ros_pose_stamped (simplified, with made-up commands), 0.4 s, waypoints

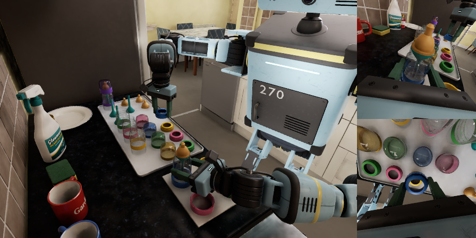R 394 -363 95, 0 0 -100, 26 -97 0, 56. L 539 -107 66, 9 -96 -26, -100 -9 1, 55. Base. Camera 881 214 516, -61 -60 -52, -71 71 1
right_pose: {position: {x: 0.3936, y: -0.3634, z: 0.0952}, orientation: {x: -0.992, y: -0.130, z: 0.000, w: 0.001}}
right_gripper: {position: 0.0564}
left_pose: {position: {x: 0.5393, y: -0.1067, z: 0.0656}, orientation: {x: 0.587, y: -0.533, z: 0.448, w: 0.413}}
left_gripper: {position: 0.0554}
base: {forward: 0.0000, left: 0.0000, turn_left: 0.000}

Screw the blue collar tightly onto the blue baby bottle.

right_pose: {position: {x: 0.4606, y: -0.2452, z: 0.1503}, orientation: {x: -0.982, y: -0.190, z: 0.000, w: 0.002}}
right_gripper: {position: 0.0499}
left_pose: {position: {x: 0.5392, y: -0.1068, z: 0.0659}, orientation: {x: 0.587, y: -0.534, z: 0.448, w: 0.413}}
left_gripper: {position: 0.0502}
